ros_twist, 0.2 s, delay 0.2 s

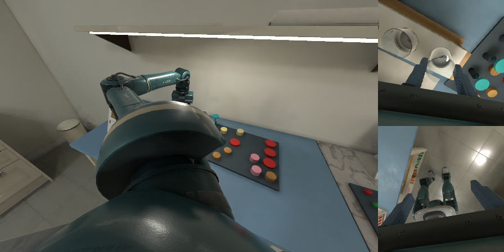R 327 -131 403, 0 0 -100, 0 -100 0, 110. L 177 703 176, 1 7 -100, 93 -36 -1, 50. Base. Head 75 39. Camera 51 83 571, 20 76 -62, 97 -25 0

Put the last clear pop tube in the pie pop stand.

right_twist: {linear: {x: 0.000, y: 0.000, z: 0.000}, angular: {x: 0.00, y: 0.00, z: 0.00}}
right_gripper: {position: 0.110}
left_twist: {linear: {x: -0.002, y: 0.002, z: -0.024}, angular: {x: 0.00, y: 0.00, z: 0.00}}
left_gripper: {position: 0.044}
cmd_vel: {linear: {x: 0.000, y: 0.000}, angular: {z: 0.00}}
head: {pan: 0.00, tilt: 0.00}
